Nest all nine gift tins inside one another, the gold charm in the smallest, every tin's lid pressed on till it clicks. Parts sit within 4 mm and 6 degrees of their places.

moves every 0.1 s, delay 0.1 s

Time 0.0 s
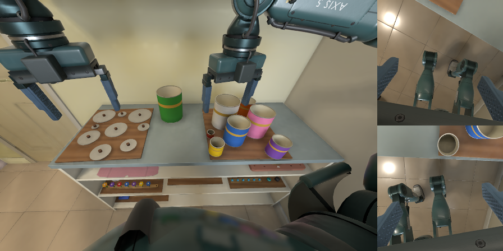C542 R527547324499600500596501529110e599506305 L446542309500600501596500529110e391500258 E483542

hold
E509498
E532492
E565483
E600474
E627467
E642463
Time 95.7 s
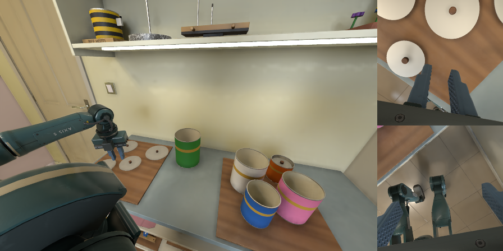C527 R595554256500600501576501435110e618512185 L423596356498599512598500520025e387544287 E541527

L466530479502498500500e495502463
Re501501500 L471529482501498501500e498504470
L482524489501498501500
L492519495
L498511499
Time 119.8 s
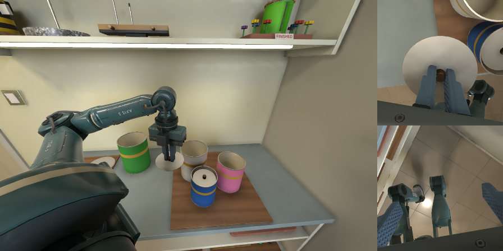C527 R595554256500600501576501435110e619512185 L486577336500600500595500470013e414543329 E541527

L556504497e553498528
L553508498e550500522
L543517499e540506515
L530523500e526509509
L516524501e511509504
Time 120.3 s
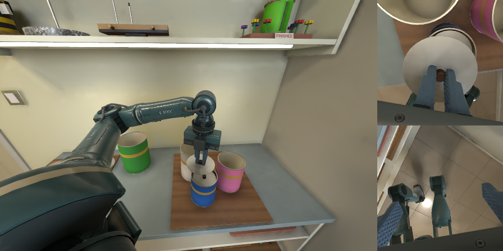C527 R595554256500600501576501435110e619512186 L515581334500600500595500468013e440542343 E541527

L506520501
L501512500
hold
hold
hold
L499503501
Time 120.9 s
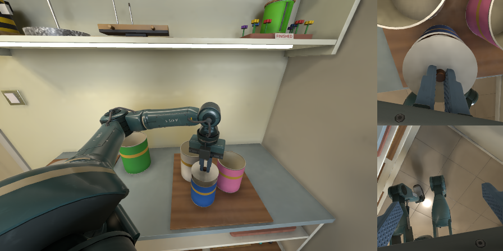C527 R595554256500600501576501435110e619512185 L517588334501600500595500468013e443546344 E541527

L499507501
L499511501
L500512500
L500510500
L500507500
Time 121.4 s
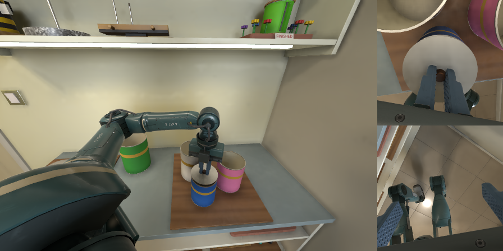C527 R595554256500600501576501435110e619512185 L517592335500600500595500468013e443547344 E541527

L500505500
L500504500
hold
hold
L500506500
L500511500
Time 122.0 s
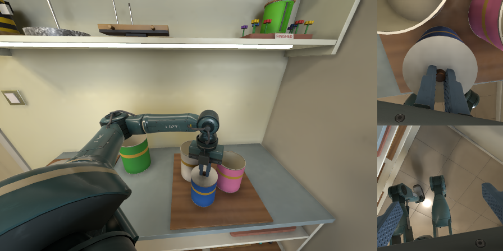C527 R595554256500600501576501435110e619512186 L517594335501600500595499468013e442548344 E541527

L500515500499500501500
L500517500
L499518500
hold
hold
L500509500
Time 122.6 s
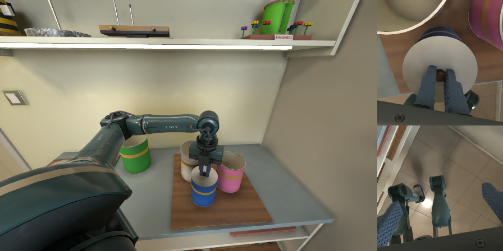C527 R595554256500600501576501435110e619512186 L518595336501600500595499468013e443548344 E541527

L500500500500500500500
L500492499
L501483498
L505469491
L510461483500501500500
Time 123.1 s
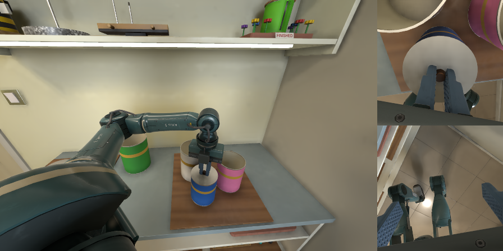C527 R595554256500600501576501435110e619512185 L517593334501600500595499468013e443547343 E541527

L515456476500502500500
L519456472500503500500e531471503
L525456474500503500500e533459500
L529457481500503500500e532458497
L532460492500503499500e531460493
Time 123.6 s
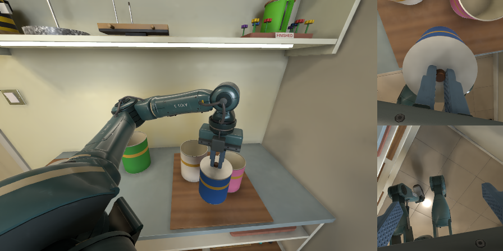C527 R595553256500600501576501435110e619512185 L526570323500600500594500465013e456535345 E541527

L533464504500503499500e527462490
L532470518500503500500e523470490
L529477530500503500500e521481492
L523487541500503499500e514488494
L517494548500503499500e510493496
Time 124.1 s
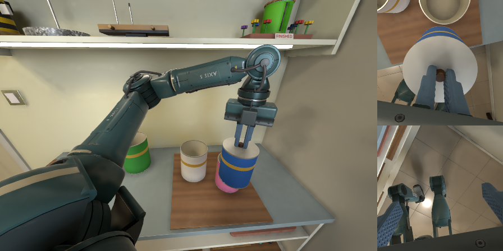C527 R595554256500600501576501435110e619512186 L542553327500600500592500460013e470518341 E541527

L510503550e508501499
L506509545501502500500
L502513531
L500512516
L499507506
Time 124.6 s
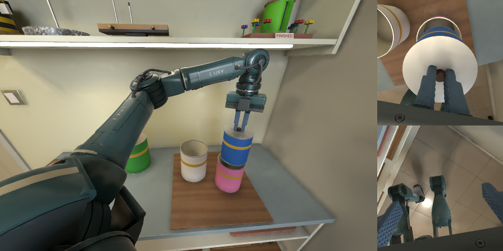C527 R595554256500600501576501435110e619512185 L547555349501600500590499456013e474518340 E541527

hold
hold
L500499500
L500500500
L500503500
L500507499
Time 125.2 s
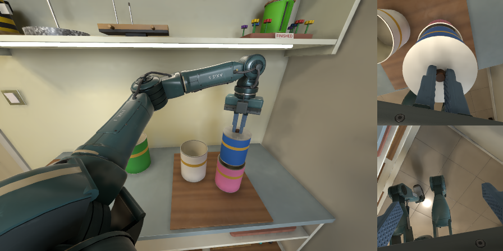C527 R595554256500600501576501435110e619512185 L547557351501600500590499456013e474520341 E541527

L500509500
L500511500
L500515500
L500521500
L500528500
